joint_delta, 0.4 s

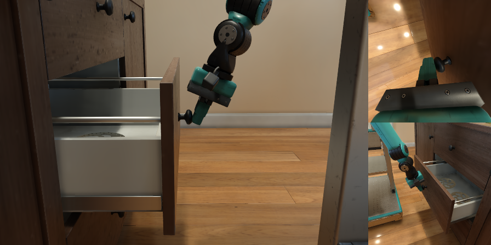R joints -60 62 97 -12 1 63, 450 391 83, -1 39 -92, 0 92 39, 0. Torso joints 340. Camera -255 419 259, 97 0 -26, 0 -100 0

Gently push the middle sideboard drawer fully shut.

R466554355503558548500
